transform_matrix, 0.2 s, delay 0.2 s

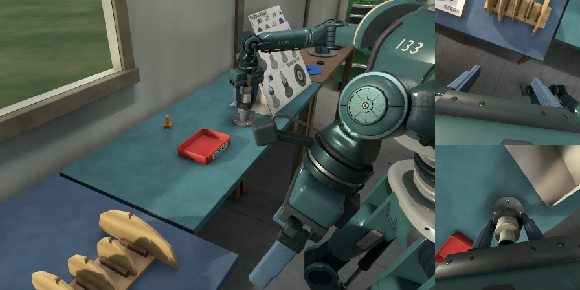R 416 -429 79, 4 -6 -100, -81 -58 0, 58. L 334 353 221, 41 2 -91, -24 -96 -13, 110. Base. Camera 363 655 538, 12 -85 -51, -99 -14 -1
right matrix: 0.579 -0.814 0.041 0.416 -0.812 -0.581 -0.062 -0.429 0.074 0.002 -0.997 0.079; gripper: 0.058
left matrix: 0.880 -0.242 0.408 0.334 -0.272 -0.962 0.016 0.353 0.389 -0.125 -0.913 0.221; gripper: 0.110
base: 0.000 0.000 0.000

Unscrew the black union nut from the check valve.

right matrix: 0.996 -0.072 0.062 0.414 -0.071 -0.997 -0.010 -0.428 0.062 0.006 -0.998 0.079; gripper: 0.048
left matrix: 0.880 -0.242 0.408 0.333 -0.272 -0.962 0.016 0.353 0.389 -0.125 -0.913 0.221
